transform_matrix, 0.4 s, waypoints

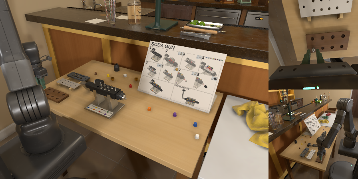R 324 352 836, 0 0 -100, -1 -100 0, 19. Base. Camera -220 -609 1416, 72 44 -54, 51 -86 -2
matrix: 1.000 -0.006 -0.005 0.324 -0.006 -1.000 -0.002 0.352 -0.005 0.002 -1.000 0.836; gripper: 0.019
base: 0.000 0.000 0.000

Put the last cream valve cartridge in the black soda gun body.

matrix: 1.000 -0.006 -0.005 0.324 -0.006 -1.000 -0.001 0.352 -0.005 0.001 -1.000 0.822
